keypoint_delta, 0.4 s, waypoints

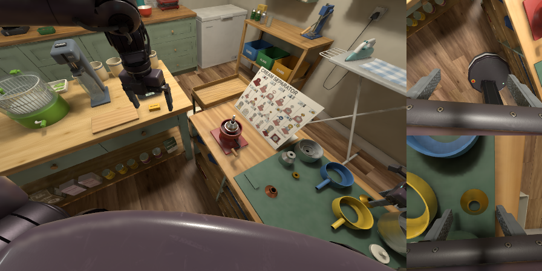R 749 628 120, -1 100 0, 89 0 47, 72. L -173 318 357, 0 100 0, 99 0 -12, 110. Base. Camera 692, 0 81 59, 100 0 0

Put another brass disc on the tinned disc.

R503501498502500500502499500 L499500500500500500500500500 B500500500
